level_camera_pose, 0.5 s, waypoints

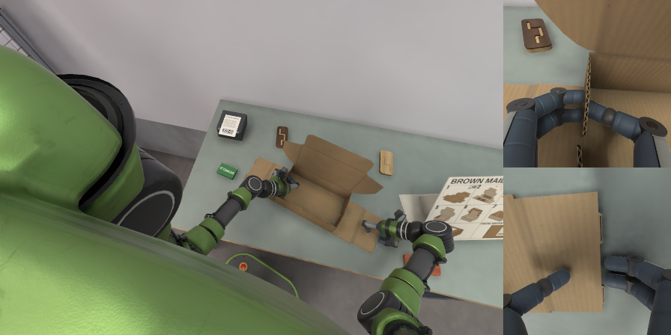R 477 924 185, -9 99 6, 86 11 -50, 39, tips 0 -28 129, 12 28 130, -12 28 130. L 159 889 425, 46 58 67, 84 -4 -55, 0, tips 0 4 126, 12 -10 132, -12 -10 128. Base. Camera 926, 0 89 46, 100 0 0
R619731296491599506586511450039t500500500i500500500m500500500 L540722356546558567584496445000t500500500i500500500m500500500 B500500500

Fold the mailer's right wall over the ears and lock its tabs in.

R617731298491599506586511450040t500499501 L540724356548555568583495444000t500484489i500517489m500516492
